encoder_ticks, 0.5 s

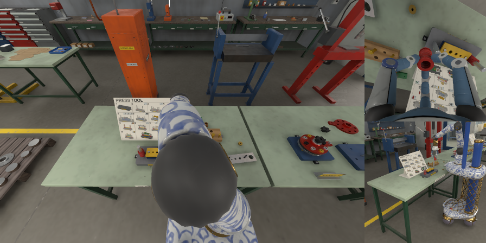R joints -104 23 -88 124 27 58 -80, 355 158 1058, 0 -1 -100, 16 99 -1, 29, tips 0 -21 145, 20 11 145, -20 12 145. Torso joints 583. Base. Head 0 50. Camera 17 151 1604, 65 0 -76, 0 -100 0
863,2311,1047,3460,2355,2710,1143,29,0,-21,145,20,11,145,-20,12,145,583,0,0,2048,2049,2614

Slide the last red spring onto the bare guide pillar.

875,2354,1115,3428,2406,2718,1189,14,0,-3,136,-5,-3,130,4,-2,130,583,0,0,2048,2047,2614
